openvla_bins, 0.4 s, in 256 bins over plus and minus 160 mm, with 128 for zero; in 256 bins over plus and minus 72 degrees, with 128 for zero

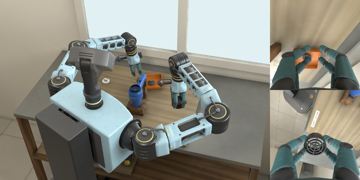R 192 50 1757, 5 75 66, -7 -66 75, 39, tips 19 -27 130, 19 28 131, -19 28 131, -19 -28 131. L 13 -103 2181, 22 70 68, -8 -68 73, 21, tips 19 19 131, 19 -19 131, -19 -18 131, -19 18 131. Base. Camera 1444, -5 -75 -66

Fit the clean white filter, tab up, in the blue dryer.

128 128 128 128 128 128 54 128 128 128 128 128 128 128 128 128 128 128 128 54 129 128 128 140 151 49 128 128 128 128 128 128 128 127 128 128 129 128 128 128 128
